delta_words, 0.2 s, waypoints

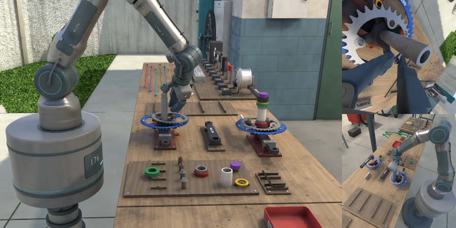R 9 411 1346, -21 82 53, -30 -57 76, 13. Base. Camera 513, 0 32 95, 100 0 0

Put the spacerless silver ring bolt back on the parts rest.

R up 23 near 1 close 5 B500500500
